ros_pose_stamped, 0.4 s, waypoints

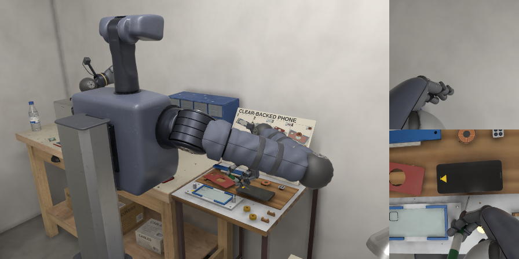R 399 -148 131, -50 64 -59, 58 -26 -77, 48, tips 15 16 124, 26 78 125, 4 80 125, -10 43 57, -22 41 51. L 434 406 526, 71 -68 17, -67 -73 -14, 96, tips 15 12 123, 21 -106 124, 4 -106 125, -13 -107 122, -28 -104 102. Base. Camera -552 -718 701, 74 59 -32, 61 -79 -4
right_pose: {position: {x: 0.3992, y: -0.1477, z: 0.1306}, orientation: {x: -0.789, y: -0.414, z: 0.081, w: 0.447}}
right_gripper: {position: 0.0485}
right_thumb: {thumb_x: 0.0149, thumb_y: 0.0156, thumb_z: 0.1241}
right_index: {index_x: 0.0257, index_y: 0.0782, index_z: 0.1255}
right_middle: {middle_x: 0.0044, middle_y: 0.0800, middle_z: 0.1250}
right_ring: {ring_x: -0.0098, ring_y: 0.0432, ring_z: 0.0567}
right_little: {little_x: -0.0218, little_y: 0.0415, little_z: 0.0514}
left_pose: {position: {x: 0.4338, y: 0.4063, z: 0.5257}, orientation: {x: 0.578, y: -0.282, z: 0.728, w: 0.236}}
left_gripper: {position: 0.0960}
left_thumb: {thumb_x: 0.0150, thumb_y: 0.0120, thumb_z: 0.1231}
left_index: {index_x: 0.0211, index_y: -0.1056, index_z: 0.1242}
left_middle: {middle_x: 0.0040, middle_y: -0.1062, middle_z: 0.1253}
left_ring: {ring_x: -0.0126, ring_y: -0.1069, ring_z: 0.1215}
left_little: {little_x: -0.0282, little_y: -0.1044, little_z: 0.1022}
base: {forward: 0.0000, left: 0.0000, turn_left: 0.000}

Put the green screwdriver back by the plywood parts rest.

right_pose: {position: {x: 0.4012, y: -0.2072, z: 0.1034}, orientation: {x: -0.789, y: -0.546, z: 0.051, w: 0.276}}
right_gripper: {position: 0.0333}
right_thumb: {thumb_x: 0.0153, thumb_y: 0.0229, thumb_z: 0.1233}
right_index: {index_x: 0.0236, index_y: 0.0758, index_z: 0.1254}
right_middle: {middle_x: 0.0063, middle_y: 0.0764, middle_z: 0.1244}
right_ring: {ring_x: -0.0099, ring_y: 0.0432, ring_z: 0.0568}
right_little: {little_x: -0.0213, little_y: 0.0410, little_z: 0.0520}
left_pose: {position: {x: 0.4337, y: 0.4066, z: 0.5257}, orientation: {x: 0.578, y: -0.282, z: 0.728, w: 0.236}}
